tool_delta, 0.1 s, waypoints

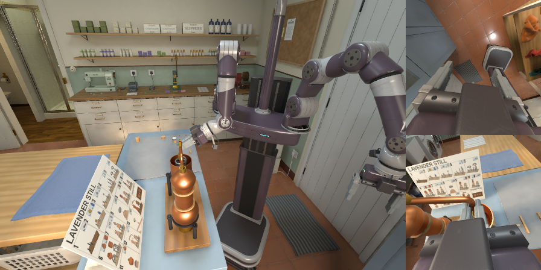R -97 436 691, -85 50 -15, -17 0 99, 11. L 542 469 417, 0 100 0, -86 0 50, 94. Base. Camera 1585, 0 48 88, 100 -1 0

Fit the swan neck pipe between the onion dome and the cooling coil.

R488501506500500501489 L500500500500500500500 B500500500
